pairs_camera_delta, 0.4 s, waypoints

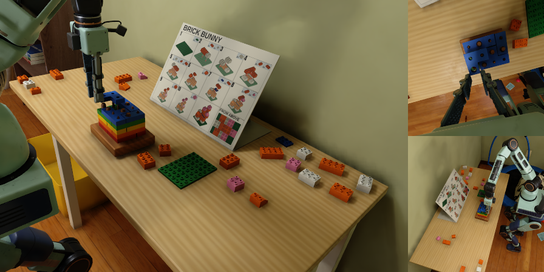R -301 -121 891, -8 84 53, 64 45 -62, 27. Base. Camera 539, 7 -84 -53

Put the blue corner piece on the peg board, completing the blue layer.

position x=-1 y=+4 z=+0 rotation rx=-0.1 ry=+0.5 rz=+0.3 grip=-10 | base forward=+0 left=+0 turn_left=+0.0
